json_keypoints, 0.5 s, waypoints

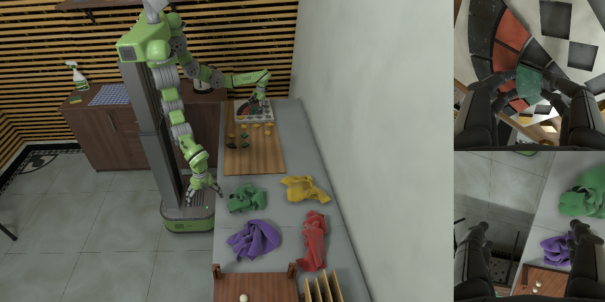R 244 -606 179, 0 0 -100, 96 28 0, 126, tips 18 -74 147, 18 74 147, -18 74 147, -18 -74 147. L 539 267 58, -20 5 -98, 68 -71 -18, 39, tips 18 28 146, 18 -27 146, -18 -27 146, -18 28 146. Base. Camera 403 -1346 1129, -4 74 -68, 100 0 -6
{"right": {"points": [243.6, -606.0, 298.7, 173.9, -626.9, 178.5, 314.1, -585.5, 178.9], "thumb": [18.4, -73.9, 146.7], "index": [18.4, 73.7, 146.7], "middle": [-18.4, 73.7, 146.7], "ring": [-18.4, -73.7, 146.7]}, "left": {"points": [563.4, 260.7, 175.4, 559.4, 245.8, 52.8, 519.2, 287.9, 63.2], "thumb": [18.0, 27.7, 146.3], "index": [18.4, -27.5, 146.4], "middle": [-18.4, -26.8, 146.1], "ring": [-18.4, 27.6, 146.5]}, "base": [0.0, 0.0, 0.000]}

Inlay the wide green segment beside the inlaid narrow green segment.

{"right": {"points": [243.5, -606.0, 298.8, 173.9, -626.9, 178.6, 314.0, -585.5, 179.0], "index": [18.4, 73.6, 146.7], "middle": [-18.4, 73.6, 146.7], "ring": [-18.4, -73.6, 146.7]}, "left": {"points": [563.2, 260.9, 171.3, 559.8, 245.6, 48.5, 518.7, 288.6, 59.2], "thumb": [18.0, 28.9, 146.3], "index": [18.4, -28.7, 146.5], "middle": [-18.4, -27.9, 146.2], "ring": [-18.4, 28.9, 146.6]}}
